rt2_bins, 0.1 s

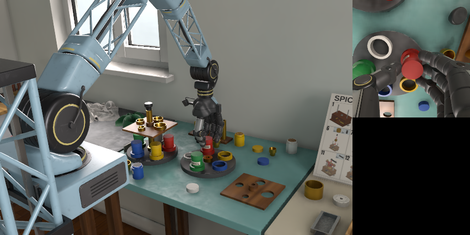R 756 39 81, 2 0 -100, 100 2 2, 38, tips 0 -30 176, 30 22 177, 0 32 178, -30 21 177. Camera -401 -733 713, 73 58 -36, 61 -79 -5

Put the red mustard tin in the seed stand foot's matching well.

0 128 128 128 128 128 128 215 128 128 128 128 128 128 128 128 128 128 128 128
